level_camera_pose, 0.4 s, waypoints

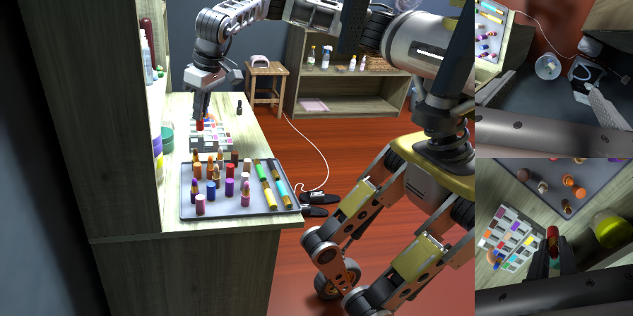R -78 319 708, -16 98 7, -45 0 -89, 15. L 138 62 277, 0 100 0, 33 0 -95, 110. Base. Camera 469, 3 53 85, 100 -5 0
R481580427484598507455500411015 L534516319500600500533500405110 B500500500

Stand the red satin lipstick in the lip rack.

R481581454482598500497500400010
